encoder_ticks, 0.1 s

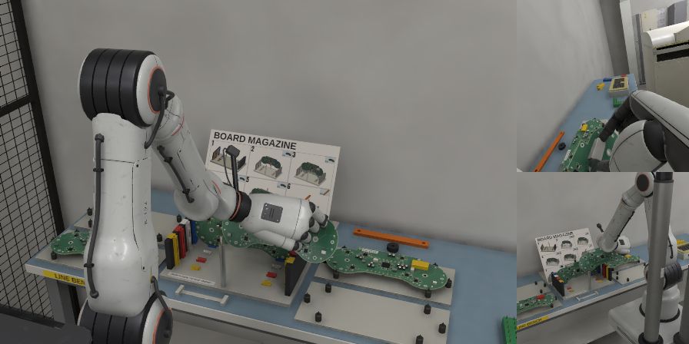R joints -7 8 137 101 -60 35, 597 -132 208, 74 -17 -65, -14 -99 9, 20, tips 20 38 176, 21 93 178, 9 64 89, -14 60 80, -31 60 72. Torso joints 557. Base. Camera -508 -430 920, 83 32 -45, 35 -94 -1
1971,2133,3612,3192,1360,2442,20,20,38,176,21,93,178,9,64,89,-14,60,80,-31,60,72,557,0,0,2048

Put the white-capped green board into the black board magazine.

1920,2165,3623,3134,1313,2624,4,24,66,168,26,65,168,9,64,89,-14,61,79,-31,59,72,557,0,0,2048
